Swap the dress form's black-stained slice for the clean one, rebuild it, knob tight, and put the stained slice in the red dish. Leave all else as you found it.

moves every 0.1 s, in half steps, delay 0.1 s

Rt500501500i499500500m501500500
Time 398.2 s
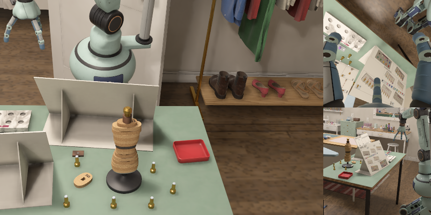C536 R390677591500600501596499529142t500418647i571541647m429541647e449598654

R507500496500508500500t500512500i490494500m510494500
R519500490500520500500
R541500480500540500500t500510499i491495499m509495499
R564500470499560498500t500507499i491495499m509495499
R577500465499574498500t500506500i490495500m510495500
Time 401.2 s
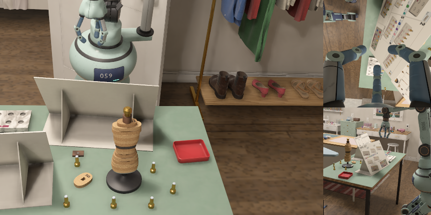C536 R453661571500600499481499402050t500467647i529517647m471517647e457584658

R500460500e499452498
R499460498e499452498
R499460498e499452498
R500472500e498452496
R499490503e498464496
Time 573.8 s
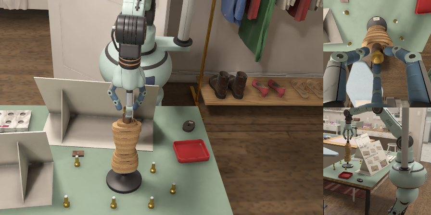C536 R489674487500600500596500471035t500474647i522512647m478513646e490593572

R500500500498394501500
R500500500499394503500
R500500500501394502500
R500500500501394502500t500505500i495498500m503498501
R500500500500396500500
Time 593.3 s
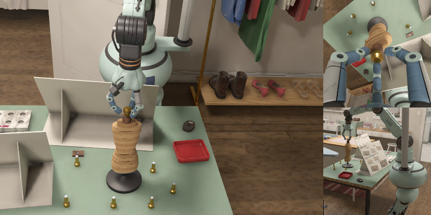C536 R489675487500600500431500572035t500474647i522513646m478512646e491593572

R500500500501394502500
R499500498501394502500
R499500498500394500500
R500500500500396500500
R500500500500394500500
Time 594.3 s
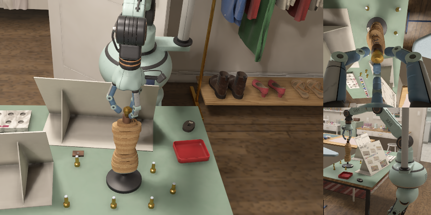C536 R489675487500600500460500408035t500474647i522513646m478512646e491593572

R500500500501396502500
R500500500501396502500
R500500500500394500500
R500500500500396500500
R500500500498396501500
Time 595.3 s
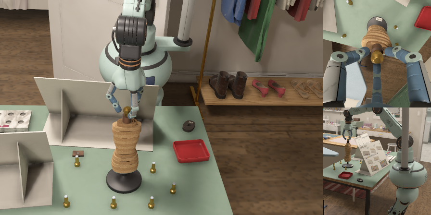C536 R489675487500600500600500500035t500474647i522513646m478512646e491593572

R500500500498394501500t500505500i497498501m503498501
R501500502500396500500
R500500500500414500500t500505500i496498500m504498500
R500500500498456501500t500505500i495497500m505497500
Rt500505500i495497500m505497500
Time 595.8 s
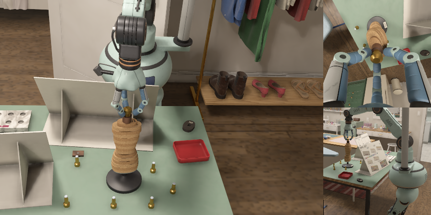C536 R489675487500600500561500580027t500479647i519511647m481511647e490593572

Rt500501500i496497500m505497500
R500500500500520500500t500506498i494496497m507497497
R500502500502562499500t500518491i480488487m521488487
R500502500502596499500t500529483i468482475m532481474
R500500500500608500500t500532479i464481469m536479468
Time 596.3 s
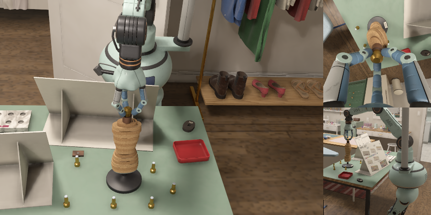C536 R489675487500600500572500569021t500481647i516508647m485509647e491593572

R500500500500608500500t500531480i464481470m535478469
R500500500502606499500m534478470
R500500500501608497500t500530481
R501500502499608498500
R501500502500608500500
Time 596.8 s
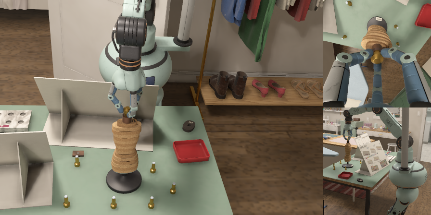C536 R489675487500600500597500476019t500483646i515508646m485510646e490593572

R500500500502610499500
R500500500502608499500
R500500500500608500500
R500500500499608498500
R501500502499608498500i464482470m534477470
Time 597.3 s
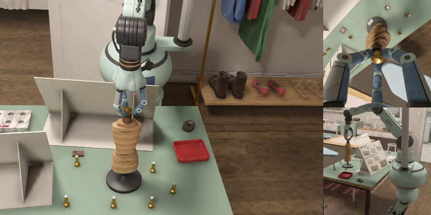C536 R489675487500600500531500405019t500483646i515508646m485510646e491593572

R500500500499610498500
R500500500502610499500t500527484i466484474m530477474
R500500500502588499500t500522488i470488480m525479480
R500500500500546500500t500524486i467488478m526477478
Rt500527484i463487474m528475475
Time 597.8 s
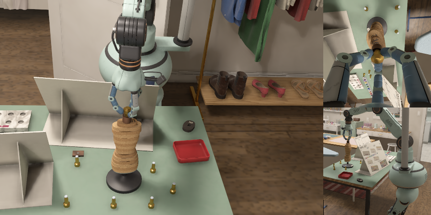C536 R489676487500600501440500420019t500483646i517506646m487511646e491594572

Rt500530481i460486469m530473470
hold
R500500500500514500500m529472471
R500500500500540500500i460487470
R502500499500546500500
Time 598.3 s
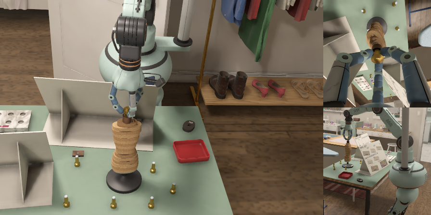C536 R489676487500600500431500428019t500483646i517506646m488511646e491593572

R502500499500528500500
Rt501529482i459488470m528470471
R500500500
Rt501529481i458489469
R500500500500514500500
R500500500500540500500t501529481i458490469m527469470
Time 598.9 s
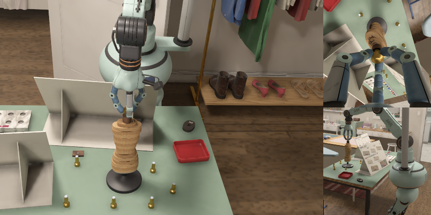C536 R489676487500600500420500440019t500483646i517506646m488511646e491593572

R500500500500548500500
R500500500500530500500t501529482m527468470
Rt501529482i457491469
Rt501529482m526467470
Rt501529482i457492469m526466470
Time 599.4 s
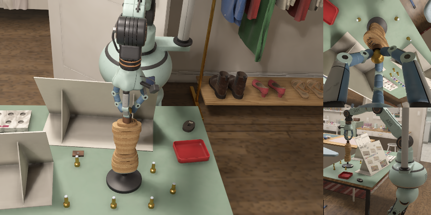C536 R489676487500600500408500462019t500483646i518506646m488512646e491593572

R500500500500516500500t502529482
R500500500500540500500t502529482m525465470
R500500500500548500500t502529481i456493468m525465469
R500500500500530500500t502529481
R500500500500512500500t502529481i457494469m525464469
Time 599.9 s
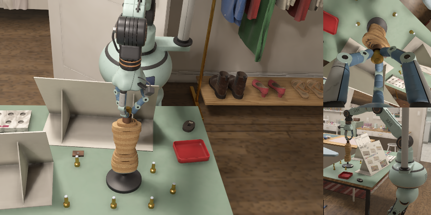C536 R489676487500600500401500483019t500483646i516505646m488512646e491593572

Rt502529482i457495470m525463469
Rt502529482
Rt501517491i472494484m518476484
Rt500502499i497500499m502497499
Rt500498500i501501500m499501500
Rt500496500i503503500m496501500
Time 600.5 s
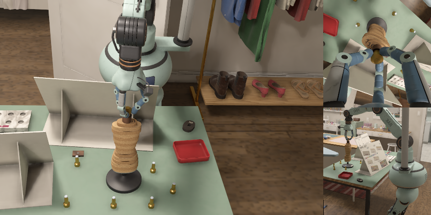C536 R489676487500600500401500485021t500481646i518505646m487514646e491593572

Rt500491500i507506500m491502500
Rt500491500i507508500m489501500
Rt500495500i505507500m491500500
Ri501504500m496499500
hold
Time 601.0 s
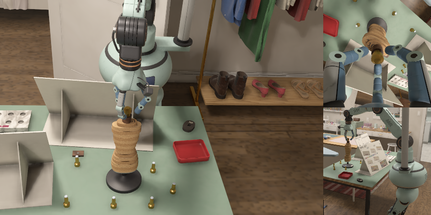C536 R489676487500600500401500486040t500472646i525513646m476515646e491593572

hold
R500488500
R500472500
R502452504
R507444510500498500500
R526462536500492500500
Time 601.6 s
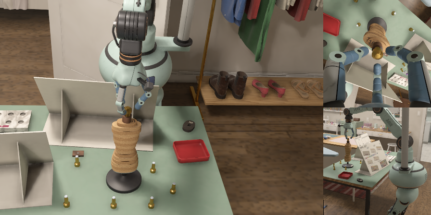C536 R489670487500600500401500486040t500472646i524514646m476515646e491592573

R545490562500484500500t500493501i506504501m494503501
R557504581500480500500t500486501i512507501m488506501
R562506585502478499500t500487500m489506500
R563508587502478499500i507504500
R562510585502478499500
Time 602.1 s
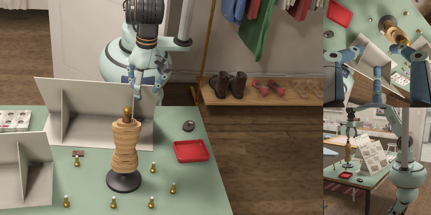C536 R501666503500600499404500472061t500461647i533519647m467519647e495580588

R562514585502478499500
R563520582502478499500
R562528580500478500500
R560536581500476500500
R556544579502476499500
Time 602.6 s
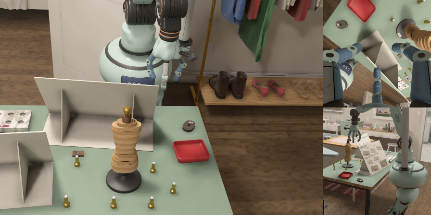C536 R518671526500600499412499453068t500458646i536521647m464521646e499572604

R553552574502476499500
R551562566502476499500
R549570562502476499500
R546574559502478499500
R542578557501478497500
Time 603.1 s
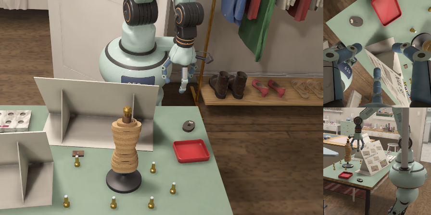C536 R532686546499600500425499434068t500458646i536521647m464521646e502571609

R541582555501478497500
R541582555500478500500
R543582554500478500500
R542582552501478497500
R537582548501476497500
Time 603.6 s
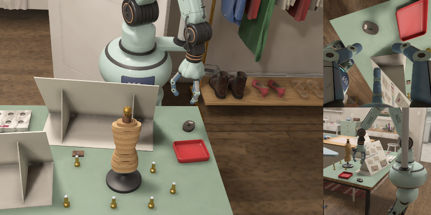C536 R543708561499600500440499420068t500458646i536521647m464521646e512575603

R532582542499474498500
R523580531499480498500
R515576519500486500500
R507558510500490500500
R502538504499492498500
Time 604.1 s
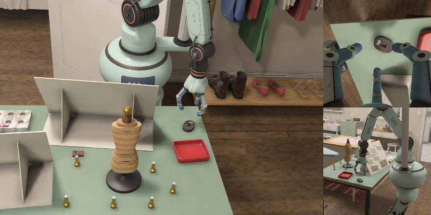C536 R551730571499600500457500410068t500458646i536521647m464521646e527586593

R498516501
hold
R500500500
hold
R500502500t500504500i497498500m503498500
R500510500t500503500i495497499m504497500
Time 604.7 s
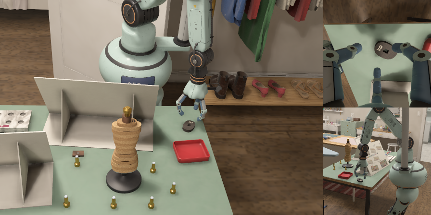C536 R551735572500600499460500408068t500458646i536521647m464521646e529589590

R502522499t500503500i497498500m503498500
R504536498t500503499i496498499m504498499
R504544498501502502500t500500501i499500500m501500500
R504538498t500501500i501500500
R503528501
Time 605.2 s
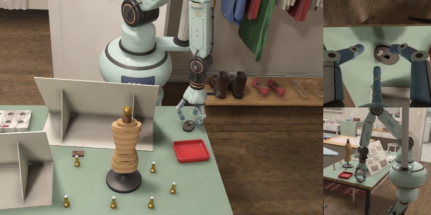C536 R551742572500600500459500409058t500462646i531518646m468518646e533595585

R501514502m499500500
hold
hold
Rt500504500i496498500m504498500
hold
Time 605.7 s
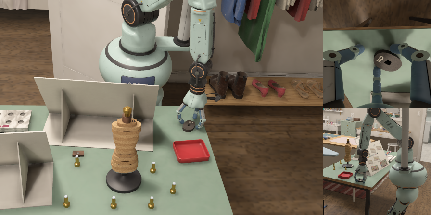C536 R552746572499600500459500409059t500463646i533518646m467519646e535598584

Rt500504500i496498500
Rt500504500i496498500m504498500
Rt500501500i498499500m502499500
Rt500503499i494497498m506497498
Rt500503499i494497498m506497498
Rt500505499i492496498m508496498
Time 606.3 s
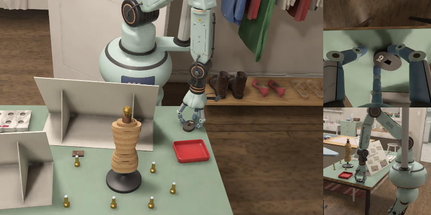C536 R552746572500600500459500409047t500469646i528515646m472516646e535598584

hold
hold
hold
hold
R500488500
R499470498
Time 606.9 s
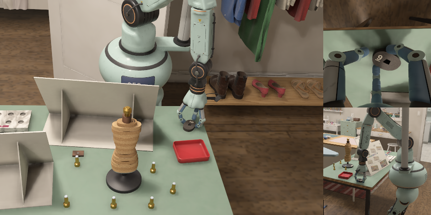C536 R552746572499600500459500409043t500473645i528513646m472513646e535598584

R498444496
R498428492
R496432475502494499500
R492448456502484499500
R491464432500474500500
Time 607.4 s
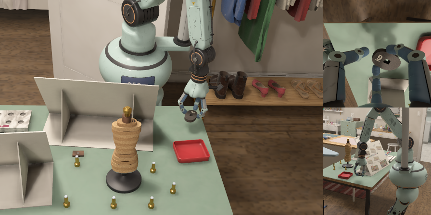C536 R551730568500600500462500407043t500473645i528513646m472513646e527587591

R488476415498466501500
R484482404498462501500
R484486404500462500500
R487494416501462502500
R489504433498464501500
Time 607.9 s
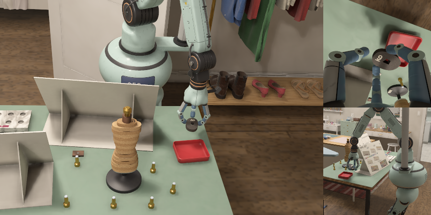C536 R548724544501600501494501400043t500473645i528513646m472513646e520588585

R493526449498468501500
R494546460498472501500
R498548479498478501500
R498536492498484501500
R500518500
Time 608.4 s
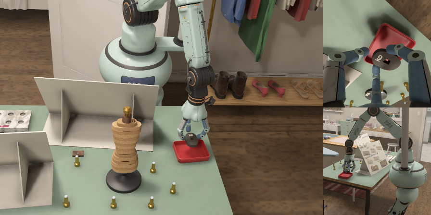C536 R546733534500600501520501402043t500473645i528513646m472513646e521597576

hold
hold
hold
R500512500
R499526498
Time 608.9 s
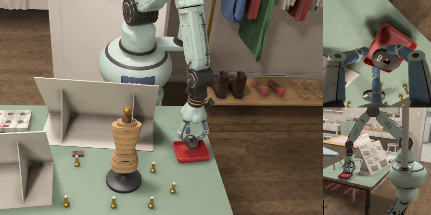C536 R546735534500600500522500402043t500473645i528513646m472513646e522598575

R499538498
R499540498499498498500
R500534500
R500526500500500500500m507499498
R500514500t500497500i496501499m504500499
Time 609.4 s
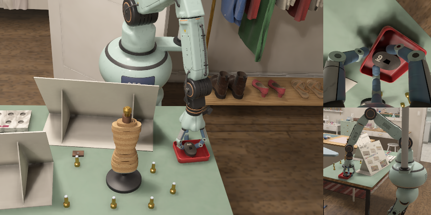C536 R546744534500600500522500403043t500473645i528513646m472513646e524604571

Rt500493501i500503500m500503500
Rt500491502i503505501m497505501
Ri504505501m496505501
Ri504504501
Rt500499500i503504501m497503501
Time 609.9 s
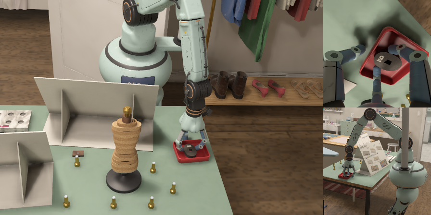C536 R546745534500600500522500402054t500464647i530517647m470517646e524605570

Ri503503500
Rm497502500
R500500500i502502500
R500498500
R500496500i500499500m499501500
Ri499498500m501499500
Rm502499500
hold
